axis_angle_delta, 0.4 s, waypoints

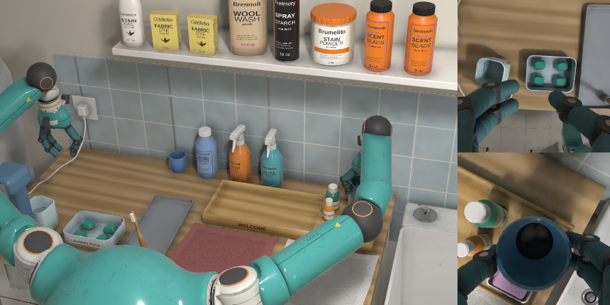R 679 -391 119, 26 15 -95, 50 -87 0, 58, tips 0 -39 146, 12 37 147, -12 36 147. L 437 363 274, 15 0 -99, 0 -100 0, 31, tips 0 25 145, 12 -23 146, -12 -24 147. Base. Camera -925 -591 1258, 79 29 -54, 31 -95 -5

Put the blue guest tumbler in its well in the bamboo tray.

right position: 0.1 0.1 -1.2; rotation: -0.19 0.10 -0.98 1.1; gripper: 4.4; thumb: 0.0 0.9 -0.1; index: 0.0 -0.8 -0.1; middle: 0.0 -0.6 -0.1
left position: 0.0 0.0 0.0; gripper: 3.2; thumb: 0.0 0.1 0.0; index: 0.0 0.0 0.0; middle: 0.0 0.0 0.0
base: 0.0 -0.1 0.0
